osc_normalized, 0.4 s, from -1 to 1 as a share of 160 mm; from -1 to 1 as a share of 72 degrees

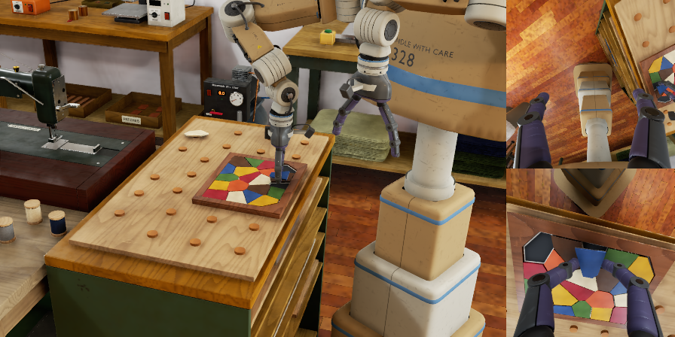R 238 -313 61, -1 0 -100, 79 62 -1, 32, tips 0 -25 146, 0 24 147. L 346 18 304, 0 0 -100, 0 -100 0, 126, tips 0 75 146, 0 -74 147. Base. Camera 1379 710 853, -64 -63 -45, -71 71 1

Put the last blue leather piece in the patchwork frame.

[0.015, 0.024, -0.016, -0.001, -0.004, -0.038, 0.55, 0.000, 0.000, 0.000, 0.000, 0.000, 0.000, 0.000, 0.000, 0.000, 0.000, 0.000, 0.000, -1.00, 0.000, 0.000, 0.000, 0.000, 0.000, 0.000, 0.000, 0.000, 0.000]
